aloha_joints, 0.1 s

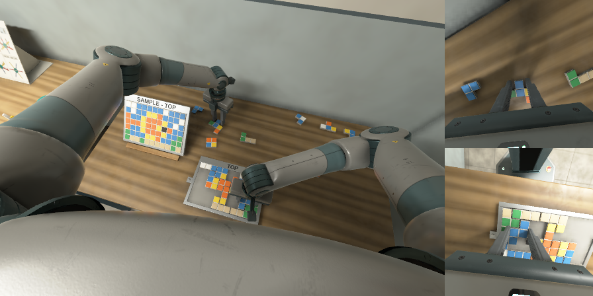R joints 56 22 -112 128 45 -86 -58, 289 -58 35, -1 0 -100, 14 99 0, 48. L joints 73 16 -110 66 -96 61 -151, 669 110 18, 0 -1 -100, -43 -90 1, 38. Torso joints 864. Base. Head 9 62. Camera 121 10 770, 47 7 -88, 15 -99 0
[1.273, 0.287, -1.918, 1.158, -1.681, 1.060, -2.641, 0.29, 0.986, 0.381, -1.950, 2.240, 0.777, -1.498, -1.005, 0.38, 0.864, 0.000, 0.000, 0.000, 0.149, 1.076]

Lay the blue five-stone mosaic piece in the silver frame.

[1.273, 0.288, -1.920, 1.164, -1.690, 1.055, -2.632, 0.01, 0.986, 0.384, -1.950, 2.240, 0.778, -1.496, -1.008, 0.49, 0.864, 0.000, 0.000, 0.000, 0.149, 1.076]
